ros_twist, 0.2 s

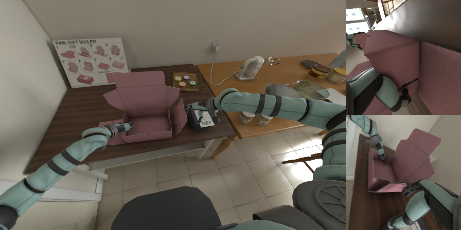R 470 -190 118, -4 18 -98, 76 64 9, 66, tips 12 0 105, 17 78 105, 4 79 105. L 549 157 37, 81 12 -57, -7 99 11, 0, tips 13 -29 91, 17 -41 91, 5 -38 53. Base. Head -11 43. Camera 154 -17 580, 59 -14 -79, -19 -98 3

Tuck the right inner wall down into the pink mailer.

right_twist: {linear: {x: 0.006, y: 0.110, z: 0.028}, angular: {x: 0.30, y: -0.27, z: 0.11}}
right_gripper: {position: 0.066}
right_thumb: {thumb_x: 0.000, thumb_y: 0.000, thumb_z: 0.000}
right_index: {index_x: 0.000, index_y: 0.000, index_z: 0.000}
right_middle: {middle_x: 0.000, middle_y: 0.000, middle_z: 0.000}
left_twist: {linear: {x: 0.000, y: 0.000, z: 0.000}, angular: {x: 0.00, y: 0.00, z: 0.00}}
left_gripper: {position: 0.000}
left_thumb: {thumb_x: 0.000, thumb_y: 0.000, thumb_z: 0.000}
left_index: {index_x: 0.000, index_y: 0.000, index_z: 0.000}
left_middle: {middle_x: 0.000, middle_y: 0.000, middle_z: 0.000}
cmd_vel: {linear: {x: 0.000, y: 0.000}, angular: {z: 0.00}}
head: {pan: 0.00, tilt: 0.00}
